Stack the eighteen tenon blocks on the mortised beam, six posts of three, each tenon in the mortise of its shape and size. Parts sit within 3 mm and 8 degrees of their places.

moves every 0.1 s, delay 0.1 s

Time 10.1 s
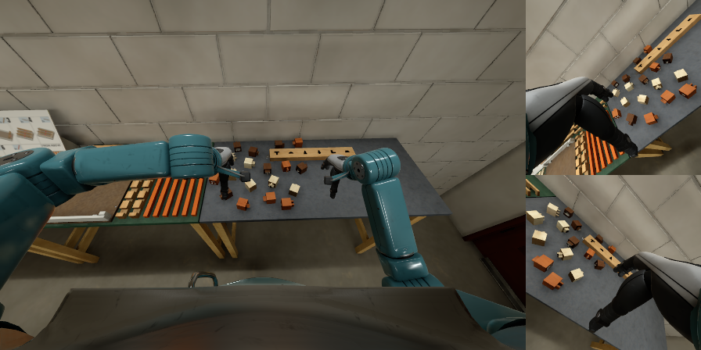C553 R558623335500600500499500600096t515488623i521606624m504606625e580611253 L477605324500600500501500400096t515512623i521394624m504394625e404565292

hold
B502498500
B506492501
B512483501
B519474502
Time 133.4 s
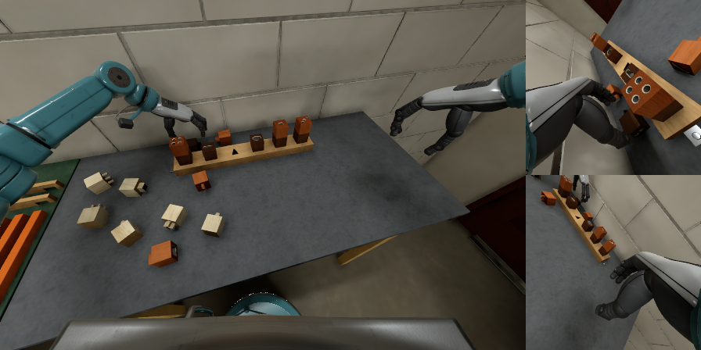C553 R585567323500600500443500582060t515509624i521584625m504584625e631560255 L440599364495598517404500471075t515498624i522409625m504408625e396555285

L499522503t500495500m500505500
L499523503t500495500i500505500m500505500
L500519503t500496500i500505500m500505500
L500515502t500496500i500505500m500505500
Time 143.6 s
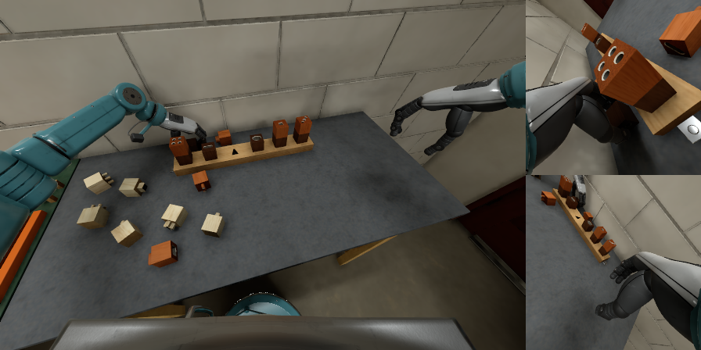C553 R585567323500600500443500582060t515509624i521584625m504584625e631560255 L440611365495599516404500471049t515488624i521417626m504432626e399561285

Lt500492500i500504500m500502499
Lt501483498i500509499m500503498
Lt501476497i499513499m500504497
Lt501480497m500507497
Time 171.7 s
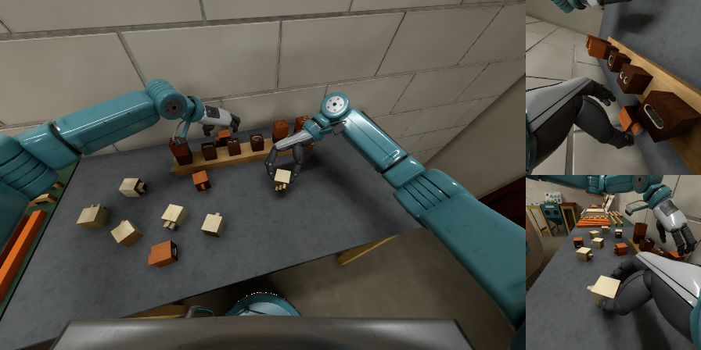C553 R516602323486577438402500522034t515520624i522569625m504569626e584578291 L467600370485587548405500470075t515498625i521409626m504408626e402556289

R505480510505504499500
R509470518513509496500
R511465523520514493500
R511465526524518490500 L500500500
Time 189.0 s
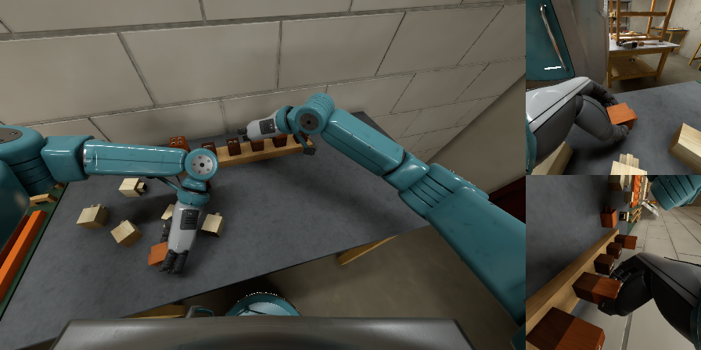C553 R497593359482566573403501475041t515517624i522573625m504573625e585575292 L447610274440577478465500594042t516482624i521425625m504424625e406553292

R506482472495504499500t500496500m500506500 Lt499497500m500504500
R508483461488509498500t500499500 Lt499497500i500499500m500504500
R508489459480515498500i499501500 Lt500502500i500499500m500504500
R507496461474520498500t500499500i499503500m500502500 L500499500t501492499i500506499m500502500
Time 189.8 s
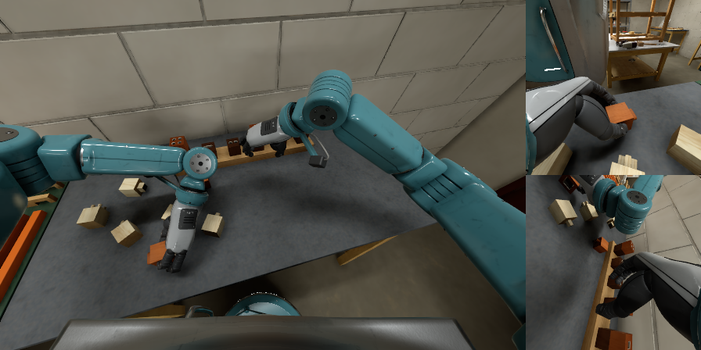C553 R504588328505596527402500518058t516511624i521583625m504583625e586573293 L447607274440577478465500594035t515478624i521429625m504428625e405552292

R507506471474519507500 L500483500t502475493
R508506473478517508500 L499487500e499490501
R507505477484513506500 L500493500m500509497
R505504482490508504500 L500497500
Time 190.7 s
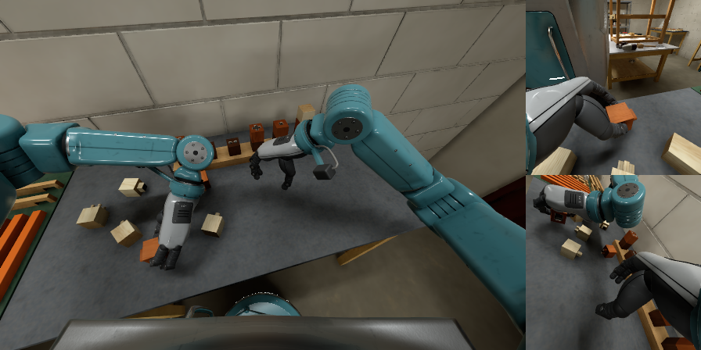C553 R508591312495600491411500545058t516510624i521583625m504584625e590580287 L447601274440577478465500594035t515478624i522430625m504429625e404548292

L502494508501498498500
L503488519502495494500
L503483530505488488500
R500500498 L503482536508482483500
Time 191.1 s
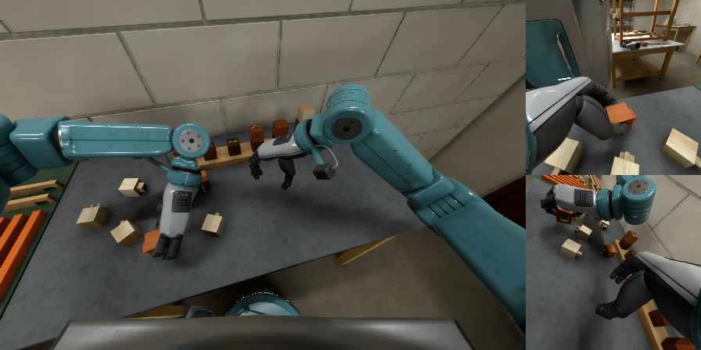C553 R507591312495600491411500545058t516510624i521583625m504584625e590580287 L448598279446581476460500592035t515478624i522430625m504429625e403547291

R497500492500499500500 L503483539512478480500
R494501483 L504485539515476480500e472490478
R488501473500497501500 L503487538517475481500e473492476
R482501465499495501500 L503489536519475482500e473496474
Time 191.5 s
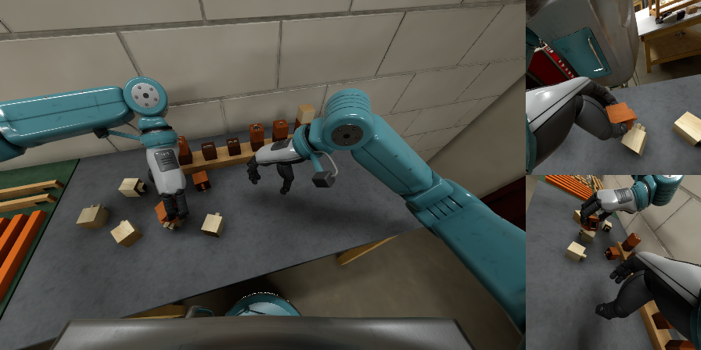C553 R505591305495599491410499543058t516510624i521583625m504584625e589581286 L451591298483597483429500570035t515478624i522430625m504429625e390542281

R472502461498492501500 L504491534521475483500e474498472
R462503463497490501500 L504492533522475485500
R454504474497489501500 L505492533523475487500
R450507486497489501500 L506494532524475490500
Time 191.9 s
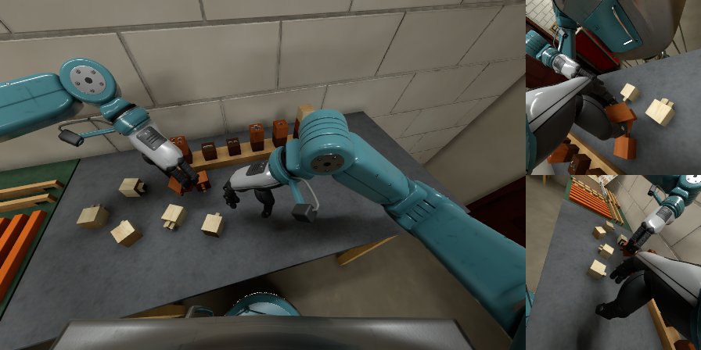C553 R493592292495599488406499533058t516510624i521583625m504584625e581583288 L453588312504600508410500543035t515478624i522430625m504429625e382541273

R453510499497491501500 L507496533525475492500
R461512508498493501500 L508497533526475494500
R474511510499496501500 L509498531525477497500
R485509508 L509499529523479499500
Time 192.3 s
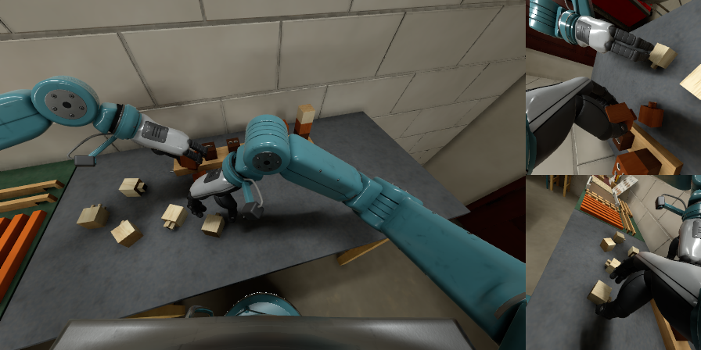C553 R474597292496599483402500520058t515510624i521583625m504584625e562583291 L456586329502587548400500504035t515479624i522430625m504429625e377542264

R492507505 L510501529522480500500
L511503532521481501500
L511504530518484502500
L509506524512490501500
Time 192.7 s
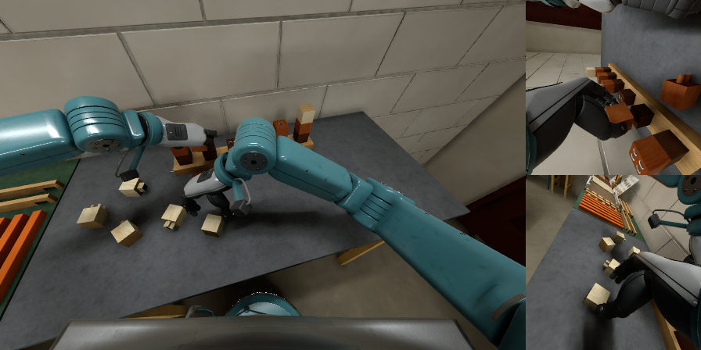C553 R471598293496599483402500521058t515510624i521583625m504584625e561584290 L458586343484570569403500477035t515479624i522430625m504429625e381547270

L506508515506495501500
L503508506
R500500501 L502505501501499500500
hold
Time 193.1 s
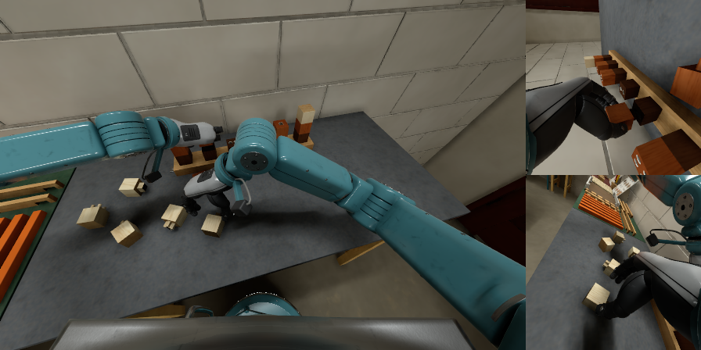C553 R471598293496599483402499521058t515510624i521583625m504584625e561584290 L460588347480566572404501472035t515479624i522430625m504429625e383550273

hold
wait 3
L499503500
L499504501
L500505501t503474493i499517495
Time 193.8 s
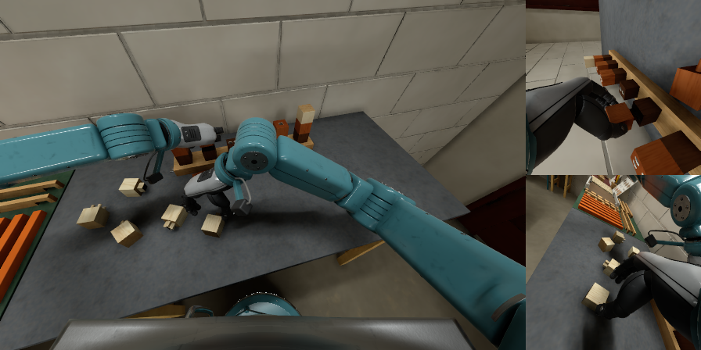C553 R471598293496599483402499521058t515510624i521583625m504584625e561584290 L460589347480566572404501472035t515479624i522430625m504429625e383551272

L501505500501501500500
L500506500
L500507500500500500500e500500500
L500508500
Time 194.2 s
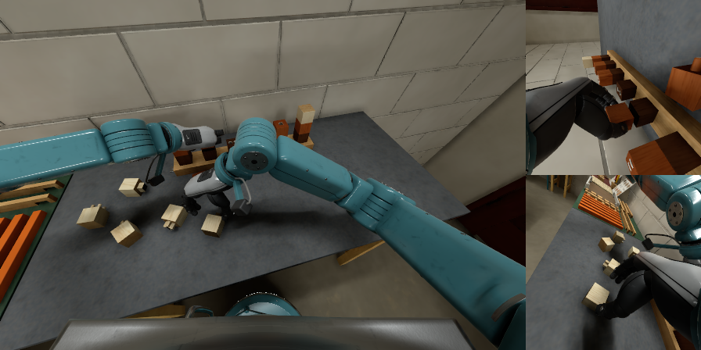C553 R471598293496599483402499521058t515510624i521583625m504584625e561584290 L460591348480565573404501473034t515479624i521430625m504429625e383552272

L500508500
hold
hold
R500508499500499500500t500504500i500497500m500497500 Lt503480495i499513497m501506498
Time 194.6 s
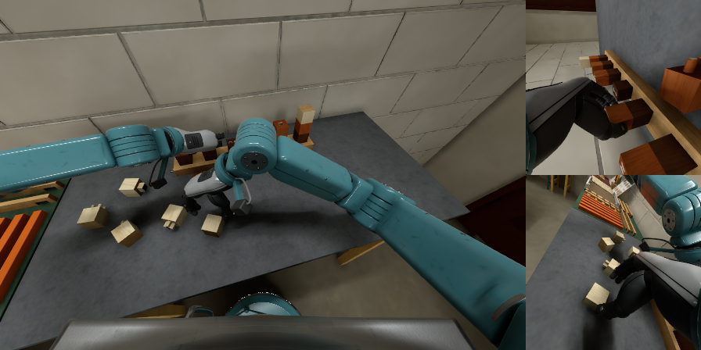C553 R471599293496599483402499521058t515510624i521583625m504584625e561584290 L460594348480565573404501473034t515479624i521430625m504429625e383553272

R500516498t500506500i500495500m500495500 L500501500t501493499i500504499m500502499
R500522497i500495500m500495500 L500500500t500501500i500499500m500499500
R499523496t500505500i500495500m500495500 Lt500501500i500499500
R499520497t499504500i500495500m500495500 Lt500502500i500498500m500498500
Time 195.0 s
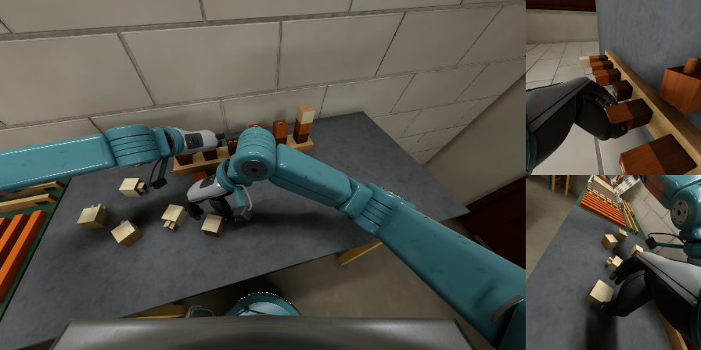C553 R471604292496599483402499520050t516515624i521579625m504580625e562587288 L460594348480566573404501472037t515480624i521429625m504428625e383553272

R499515498t499504500i500495500m500495500 L500499499t500502500i500498500m500498500
R500508499t500504500i500495500m500495500 L502493493t500505500i500494500m500494500
R500503499t500504500i500496500m500495500 L501486486t500506500i500493500m500494500
Rt500504500i500496500m500495500 L492483476498500500500t500504500i500495500
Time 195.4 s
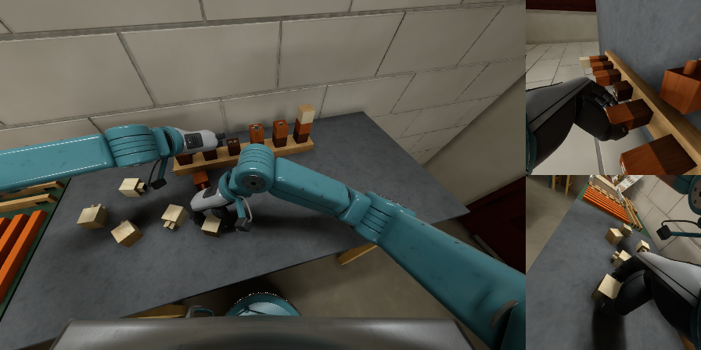C553 R471611291496599483402499520039t515520625i521573625m504573625e563590286 L460592346480566573404501473045t515484624i521424625m504424625e382552271

Ri500498500m500499500 L481485467496501499500
R500496500t501514497i500492498m500496498 L467492463493502498500
R500492500t502523494i500486497m500493498 L457498463490503498500t501502500i500498500m500498500
R500486500t502526492i499484496m500491497 L457501468490503498500t501504500i500495500m500496500
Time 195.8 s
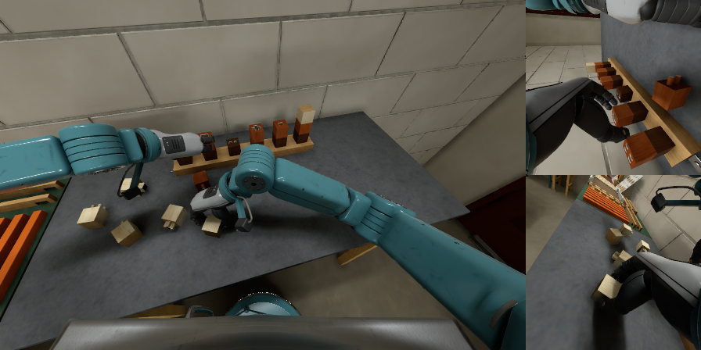C553 R471610291496599483402499520037t515521625i521572625m504572626e563589286 L453587334482570569403501474051t514486624i521421625m504420625e375547260

R500483500t502526492i499483495m500490497 L464503475492503498500m500496500
R500483500m500489497 L474503484495502499500i500497500
R500486500 L483502491497501499500t500501500
R500492500 L492501496
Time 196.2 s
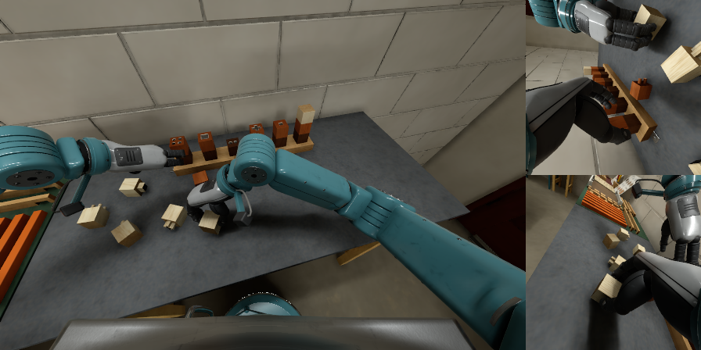C553 R471604291496599484402499520034t515522624i521571625m504572625e562587288 L438588322487577562403501478059t515490624i521416625m504417625e368542241

L497501499
hold
hold
R504495507
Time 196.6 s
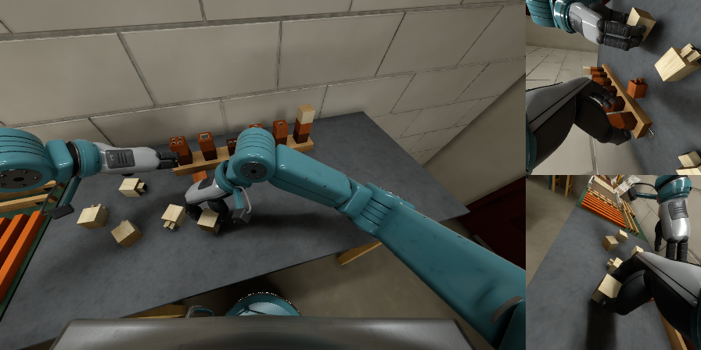C553 R471602291496599483402499520034t515522624i521571625m503571625e561586289 L436588321487578561402501478059t515490624i521416625m504416625e368542238

R509491516500501500500
R515492529
R520496539500502500500
R525502547500502500500
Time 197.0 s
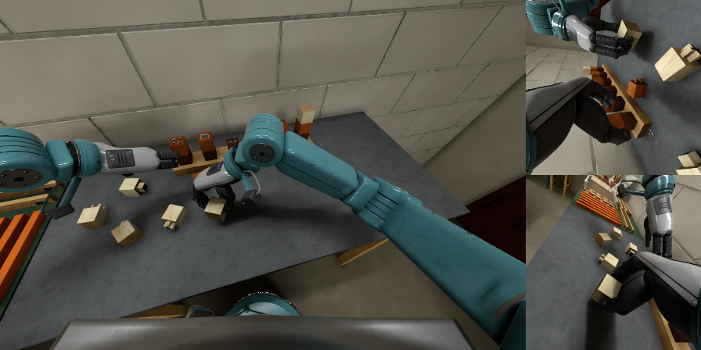C553 R477599303496599484402499521034t515522624i521571625m503571625e566583291 L436588321487578561402501478059t515490624i521416625m504416625e368542238

R527509549500502501500
R524516545500502501500
R520521538501502500500
R512522523
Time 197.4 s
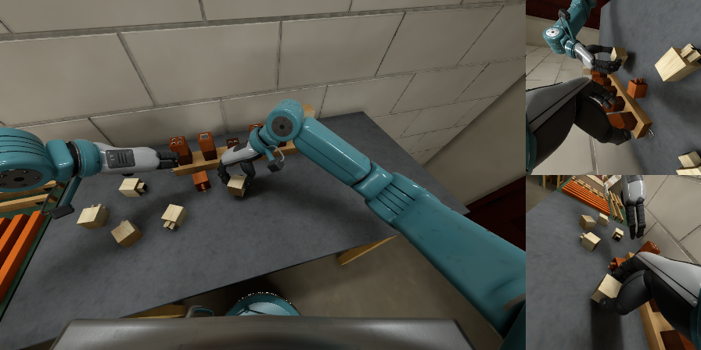C553 R487605321494598484403499524034t515522624i521571625m503571625e571581291 L436588321487578561402501478059t515490624i521416625m504416625e368542238

R505519510
R502513503
R501507501t501520495i500487497m501492498
R500503500t500507499i500496499m500497499
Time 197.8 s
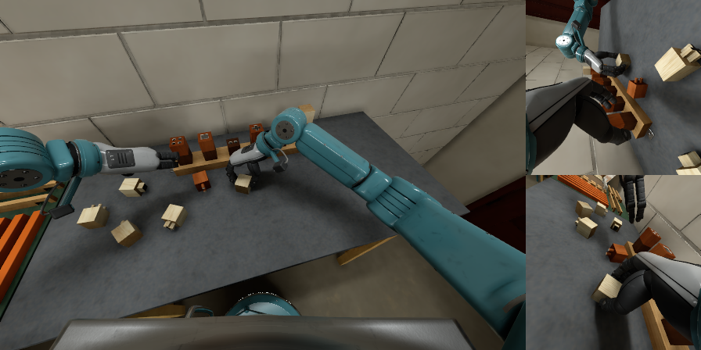C553 R488611324494599484403498524034t515522624i521571625m503571625e572583290 L436588321487578561402501478059t515490624i521416625m504416625e368542238

Rt500499500i500501500m500501500
R500501499t500499500i500501500
R500500499t500499500i500502500m500502500
Rt500498500i500502500m500502500
R500500500501500500500t500494500i500506500m500506500
R499500499507500498500t500491500i500509500m500508500
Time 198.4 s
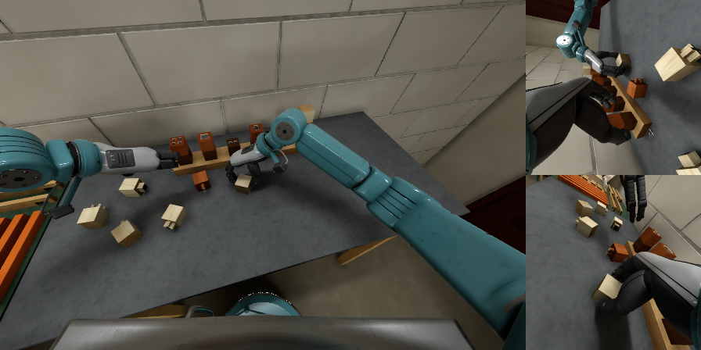C553 R488611324495599485403498524042t515518624i521575625m504575626e572583290 L436588321487578561402501478059t515490624i521416625m504416625e368542238

R499500497514501496500t500494500i500506500
R499499495521501494500
R499500494526500493500
R498501493529500492500
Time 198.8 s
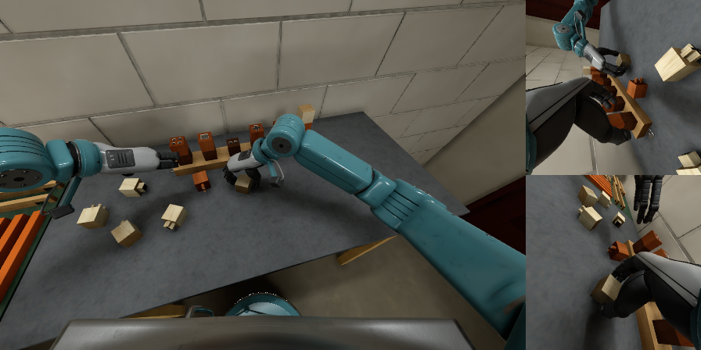C553 R488611324502599513403499525054t515512624i521581625m504582626e575584289 L436588321487578561402501478059t515490624i521416625m504416625e368542238

R498502493530501492500
R498502494529501492500
R498502495526500493500
R499501496520500494500
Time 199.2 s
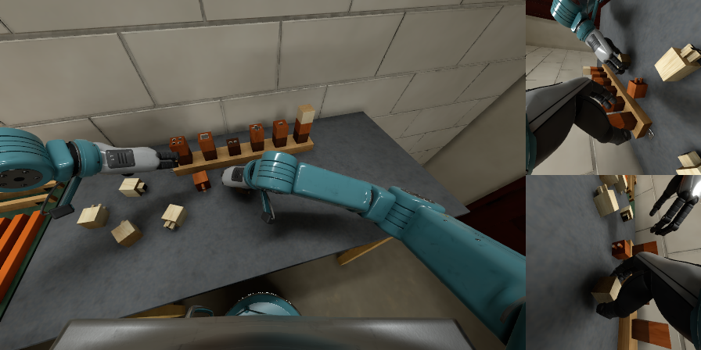C553 R488611322513584552403499525055t515512624i521581625m504582626e575587287 L436588321487578561402501478059t515490624i521416625m504416625e368542238

R499501497514500496500
R500500499507500498500
R500500500
hold
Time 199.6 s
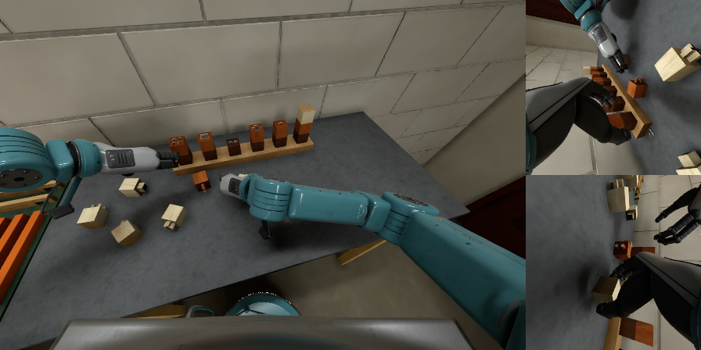C553 R488611322516577562403499525055t515512624i521581625m504582626e574589286 L436588321487578561402501478059t515490624i521416625m504416625e368542238

hold
R500500500
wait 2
R500500500501500500500t500506500i500495500m501495500 L493502493
L484504486
R500500500t500506500i500495500m500495500 L473505477500501500500
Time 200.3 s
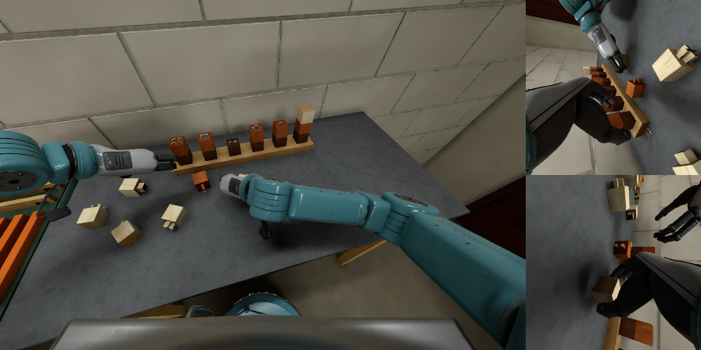C553 R488611322516576563403499525048t515516624i521578625m504578626e574589286 L433589319487578561402501478059t515490624i521416625m504416625e367541233

Rt500504500i500496500m500494500 L464506469
Rt500504500i500496500m500494500 L458507464501501501500e505493436
Rt500504500i500496500m500494500 L454509461501501501500e512495436
Rt500504500i500496500m500494500 L453511461501501501500e517500438
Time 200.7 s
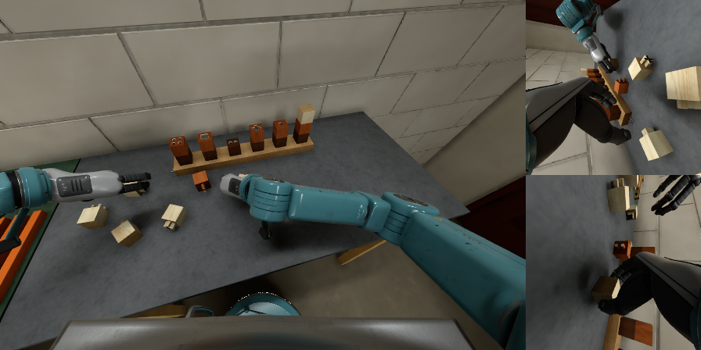C553 R488611322516576563403499525038t515520624i521573625m504572626e574589286 L416592304488577562402501479059t515490624i521416625m504416625e370538208

Rt500499500i500496500m500500499 L452512463501501501500e520507445
R500496500t500505499i500498500m500498499 L456513467501502501500
R500492500t501516497i500493499m500495498 L461515473
R500487500t502526493i500487496m500491497 L471515482
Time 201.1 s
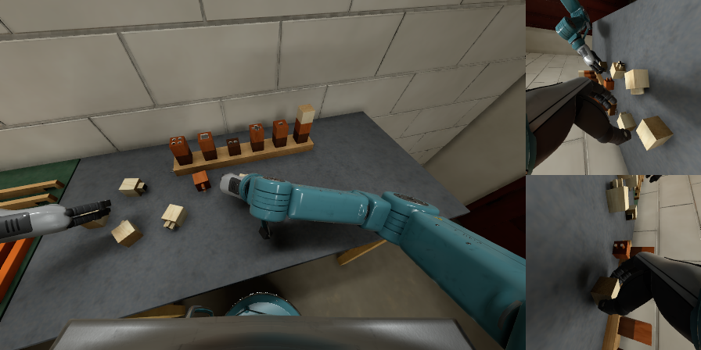C553 R488610322516576563403499525037t515519624i521571625m504572625e574588286 L399597291488576564402500481059t515490624i521416625m504416625e376541191

R500484500t502527493i500485496m500490497 L481513491
R500484500i499484496m500489497 L490508496
R500486500t502526493i499484496
R500491500 L500500500500500500500
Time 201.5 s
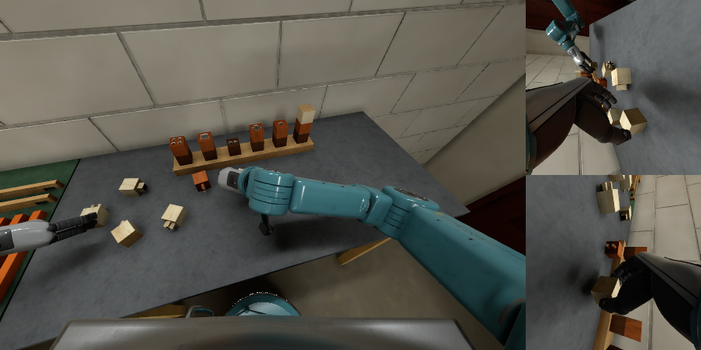C553 R488603322516576563403499525034t515522624i521571625m504571625e573586288 L392601287488576563402500481059t515490624i521416625m504416625e379544187

R500497500
hold
hold
R503491505498501500500
R507480511495504501500e501486510
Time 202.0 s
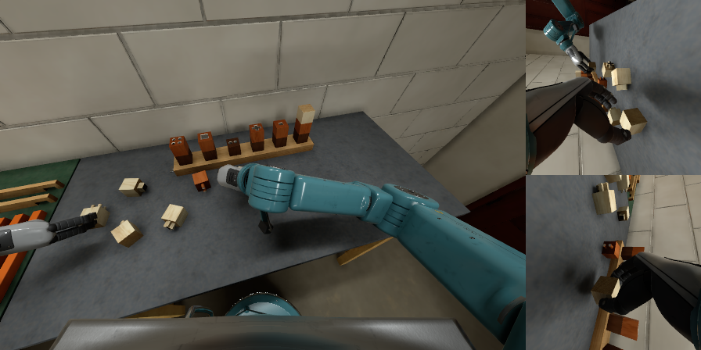C553 R488602322516576563403499525034t515522624i521571625m504571625e572585289 L392601287488576563402500481059t515490624i521416625m504416625e379544187

R512470520487509505500
R516465527480514508500
R518466531476517511500
R520470531474519514500e502479511
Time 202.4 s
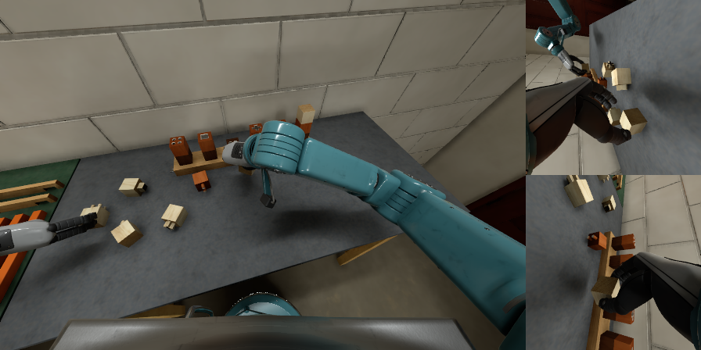C553 R492592329517587546407499537034t515522624i521571625m503571625e572578293 L392601287488576563402500481059t515490624i521416625m504416625e379544187

R521475531474520516500e508479510
R521478531476520518500e508485506
R520482530478520520500
R521484529479520522500
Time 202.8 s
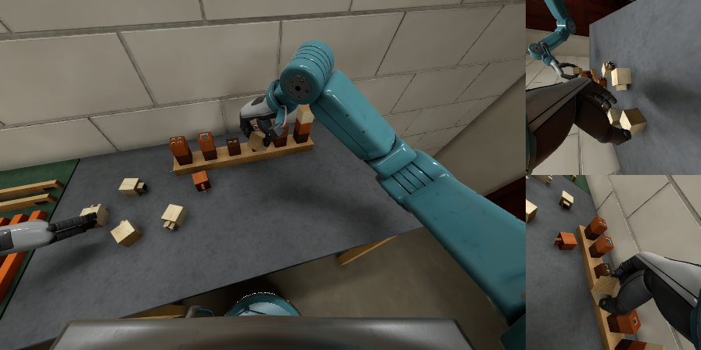C553 R501580342500600503424498565034t515522624i521571625m503571625e574570297 L392601287488576563402500481059t515490624i521416625m504416625e379544187

R522488528480520523500t501526492m501490497
R522490527482520524500
R522493527485520526500
R523496527487520527500
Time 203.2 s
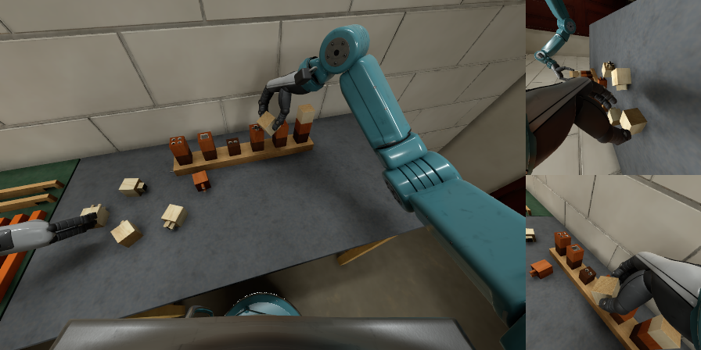C553 R509574353463591480447498585034t515522624i521571625m504571625e577573295 L392601287488576563402500481059t515490624i521416625m504416625e379544187

R523501527489518526500
R521505526492516523500
R516510520495511516500
R511513513498506509500
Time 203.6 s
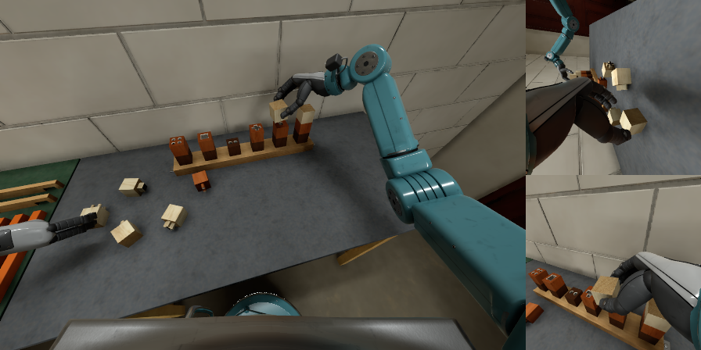C553 R517574364429568481471497596034t515522624i521571625m504571625e579579291 L392601287488576563402500481059t515490624i521416625m504416625e379544187

R505511507
R501506502500501500500
hold
R500501500
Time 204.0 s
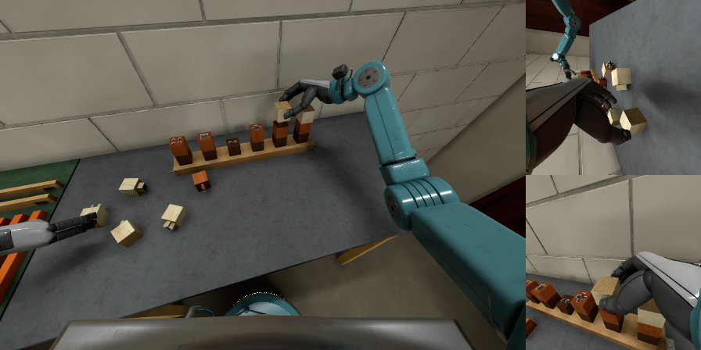C553 R518578367425564483475497597034t515522624i521571625m504571625e579581290 L392601287488576563402500481059t515490624i521416625m504416625e379544187

R500501500500500500500
R500500500
hold
hold
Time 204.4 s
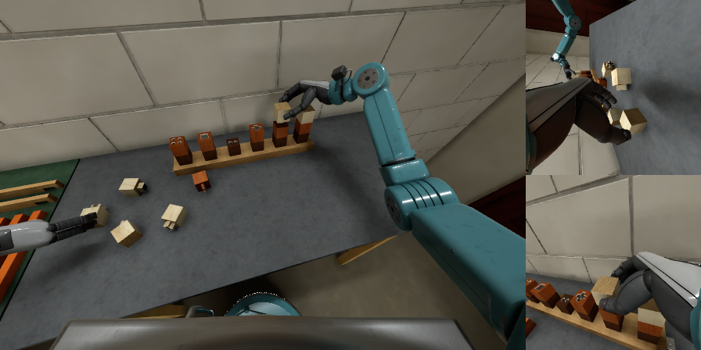C553 R518578367425564483475497597034t515522624i521571625m504571625e579581290 L392601287488576563402500481059t515490624i521416625m504416625e379544187

R500502500
R500503500499500499500
R500505500
R500505500
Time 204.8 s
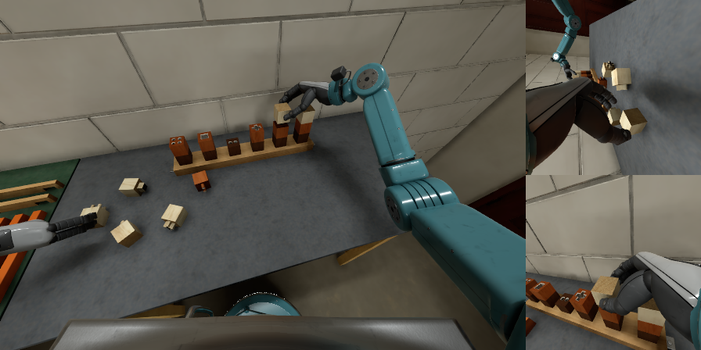C553 R518579367426565482475498597034t515522624i521571625m504571625e579581290 L392601287488576563402500481059t515490624i521416625m504416625e379544187

R500507500
R500507500
R500507500
R500507500
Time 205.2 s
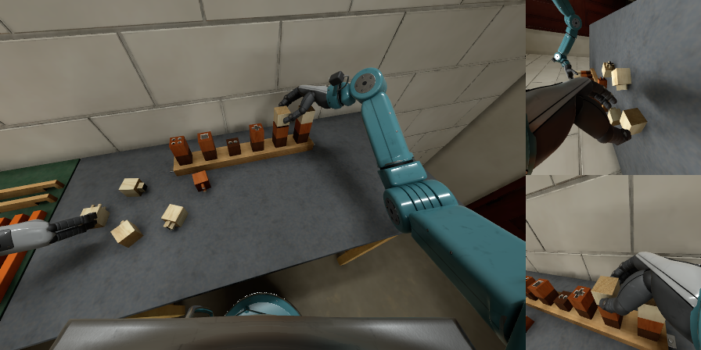C553 R518582367426565482475498597034t515522624i521571625m504571626e579582289 L392601287488576563402500481059t515490624i521416625m504416625e379544187

R500505500
hold
hold
Rt500513497i500492498m500495498 L499507505t500495500i500505500m500505500
Rt499500500i500499500m500499500 L498513510
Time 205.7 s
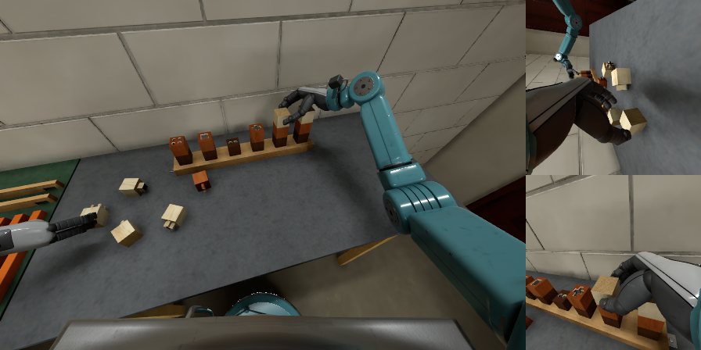C553 R518583367426565482475498597034t515522624i521571625m504571625e579583289 L392601287488576563402500481059t515490624i521416625m504416625e379544187

R500501500t500499500i500501500m500501500 L497518513t500495500i500505500m500505500
Rt500499500i500502500m500502500 L497519513t500496500i500505500m500505500
Rt500499500i500502500m500502500 L498516511t500496500i500505500m500505500
R501499500t500498500i500503500m500503500 L499512508t500496500i500505500m500505500
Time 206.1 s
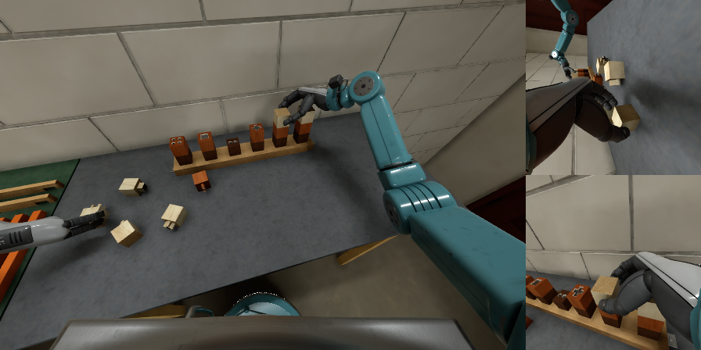C553 R519583367426565482475498597038t515519624i521573625m504573626e579583289 L391608292488576563402500481048t515485624i521422625m504422625e376546193

R508491502t500493500i500507500m500507500 L499507504t500496500i500505500m500505500
R513482502500499500500t500494500 Lt500496500i500505500m500505500
R508472495502493495500t500496500i500504500 L500500500t500496500i500505500m500505500
R497467486504486488500 L500499500t499500500i500501500m501500500
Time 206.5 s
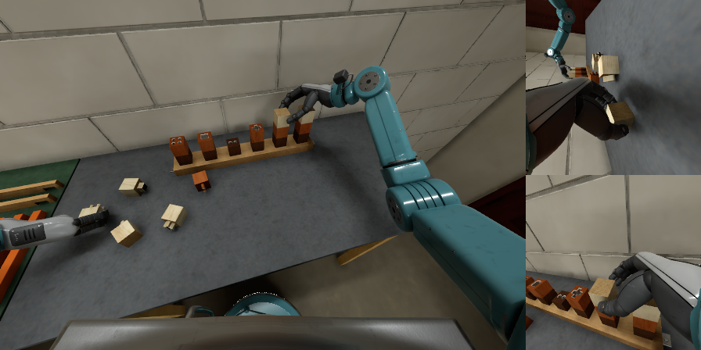C553 R522578367427565481473498596051t515514624i521579625m504580626e581579291 L391611294488576563402500481038t516481625i521428626m504428625e374547196

R484473479508479482500 L500496500t500490498i500506499m500502499
R474485476510475479500t500498500i500502500m500502500 L500492500t501479495i499511497m500505498
R472494478510477481500t500496500i500504500m500504500 L500487500t502473492i499516495m500509497
R476498482510481485500 L500483500t502475493
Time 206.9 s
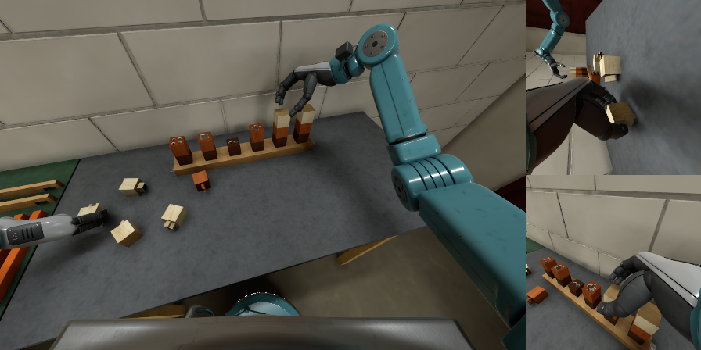C553 R517570359450582472448497586052t515513624i521580625m504581626e579570296 L391609294488576563402500481036t515479624i521429626m504429625e374547195

R483500487508486490500 L500483500t502474493i500518495m500510497
R489500492505491494500 L501486500t502475493
R494500496502495498500 L500492500
hold
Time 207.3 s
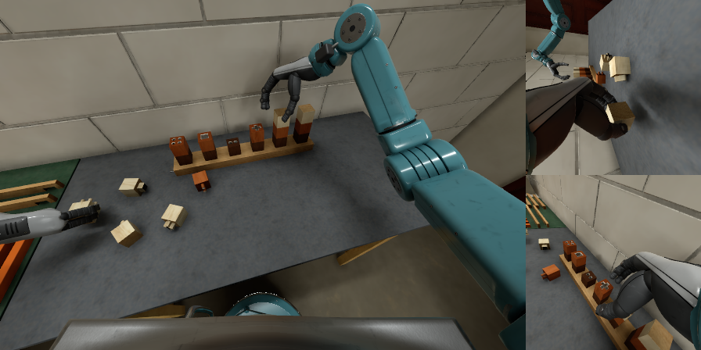C553 R510570353470592474431498572059t515510624i521583625m504584626e574565299 L391603294488576563402500481034t515479624i521430625m504429625e375545194

L500500500
hold
hold
hold
R492504494502497498500e502499500 L506492507497497499500
